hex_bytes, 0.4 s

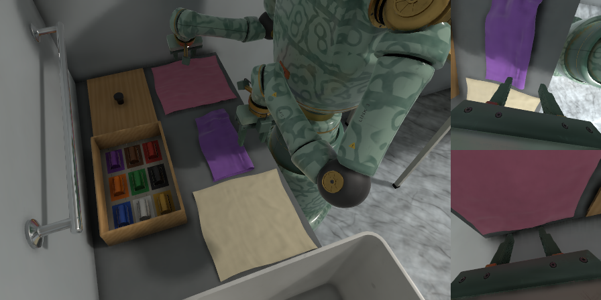R -153 720 956, -15 88 45, -95 0 -32, 51. L 70 701 551, -13 99 -4, 94 13 31, 55. Base. Camera 782, 0 81 59, 100 1 0

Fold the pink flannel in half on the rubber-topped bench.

8068037FE800800800736C1C6B28317609C67DE732800800800
